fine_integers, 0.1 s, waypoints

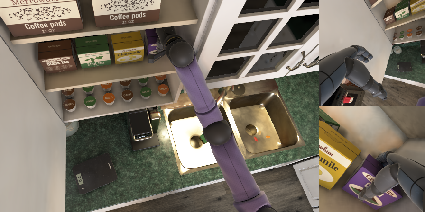R 616 -578 781, 30 -25 -92, 63 -67 39, 62, tips 17 -3 106, 26 75 106, 7 75 106. L 350 -25 957, 0 0 -100, -100 0 0, 83, tips 17 11 104, 26 -92 107, 7 -92 107. Camera 371 -61 1449, 14 -41 -90, -85 -52 10
61646,-57806,78083,25717,10336,2694,6248,1664,-292,10625,2632,7515,10648,718,7517,10648,35016,-2537,95736,-22216,22195,-28,8260,1678,1077,10425,2632,-9177,10656,718,-9177,10656

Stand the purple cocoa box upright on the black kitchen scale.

61665,-57785,79287,25615,10247,2713,4686,1770,1950,10752,2632,6098,10449,718,6733,10651,34928,-2495,95735,-22238,22195,6,8260,1679,1077,10425,2632,-9177,10656,718,-9177,10656
